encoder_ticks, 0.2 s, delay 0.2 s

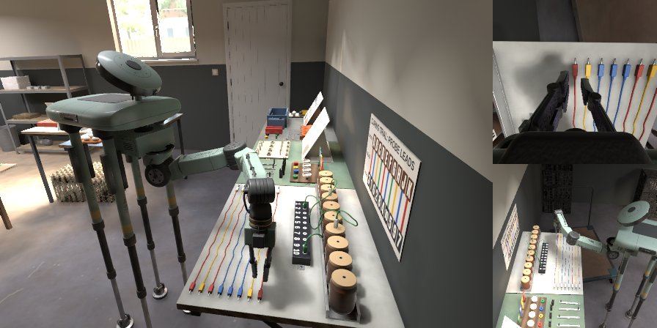R joints -20 106 92 73 -108 -84 17, 821 -212 901, 6 -14 -99, -94 -35 0, 20. Torso joints 602. Base. Camera 1137 -781 1501, -49 79 -38, 86 51 -3
1815,3252,3095,2881,818,1090,2237,20,602,0,0,2048

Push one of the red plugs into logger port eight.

1809,3215,3108,2902,852,1120,2226,20,602,0,0,2048
